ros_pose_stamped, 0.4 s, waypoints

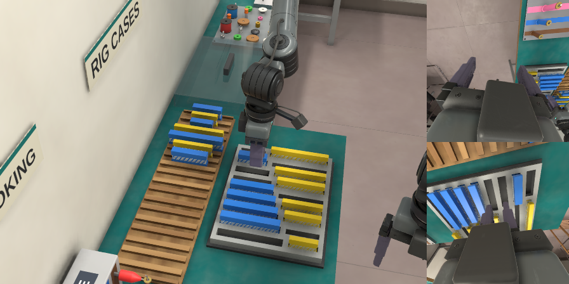R 182 -176 88, 0 0 -100, -96 -27 0, 24. L 448 209 228, 0 0 -100, 0 -100 0, 94. Base. Camera 1081 187 953, -67 -36 -65, -48 88 1
right_pose: {position: {x: 0.1818, y: -0.1763, z: 0.0882}, orientation: {x: 0.796, y: -0.606, z: -0.001, w: 0.001}}
right_gripper: {position: 0.0240}
left_pose: {position: {x: 0.4484, y: 0.2086, z: 0.2279}, orientation: {x: 1.000, y: 0.000, z: 0.000, w: 0.000}}
left_gripper: {position: 0.0940}
base: {forward: 0.0000, left: 0.0000, turn_left: 0.000}

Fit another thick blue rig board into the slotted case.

right_pose: {position: {x: 0.1990, y: -0.3360, z: 0.0782}, orientation: {x: 0.796, y: -0.606, z: 0.001, w: 0.001}}
left_pose: {position: {x: 0.4485, y: 0.2088, z: 0.2280}, orientation: {x: 1.000, y: 0.000, z: 0.000, w: 0.000}}
base: {forward: 0.0002, left: -0.0001, turn_left: 0.000}
